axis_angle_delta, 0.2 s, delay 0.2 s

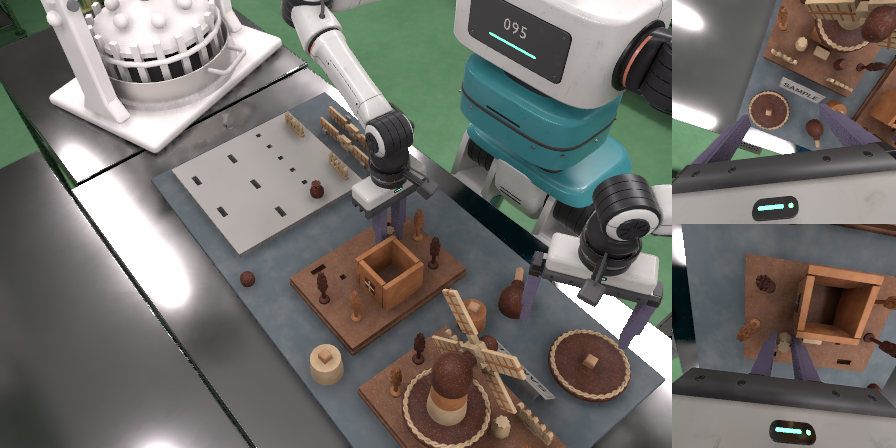R 413 -8 65, 0 0 -100, 100 -4 0, 27. L 380 360 181, 0 1 -100, 50 -86 -1, 128. Base. Camera 910 545 997, -36 -53 -77, -78 62 -6

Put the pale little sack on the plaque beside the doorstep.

right position: 0.0 -0.1 -1.3; rotation: -0.37 0.74 0.57 0.1; gripper: 2.3
left position: 0.0 0.0 0.0
base: 0.0 0.0 0.0
